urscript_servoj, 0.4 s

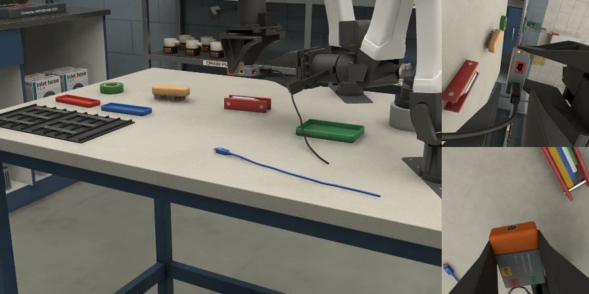R joints 40 20 81 77 85 -91, 364 -81 117, -3 9 -100, -75 -66 -4, 44. L joints 70 10 155 -68 118 -88, 303 -30 117, 73 -67 -11, 6 -9 99, 30. Camera 470 1230 365, -5 -95 -31, -100 5 -1
servoj([0.7013, 0.3563, 1.4066, 1.3445, 1.4821, -1.5859]) # right
rq_move(104) # right
servoj([1.2280, 0.1813, 2.6976, -1.1857, 2.0525, -1.5416]) # left
rq_move(153) # left

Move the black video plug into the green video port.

rq_move(121) # right
servoj([1.3116, 0.1664, 2.7284, -1.1762, 2.1181, -1.5306]) # left
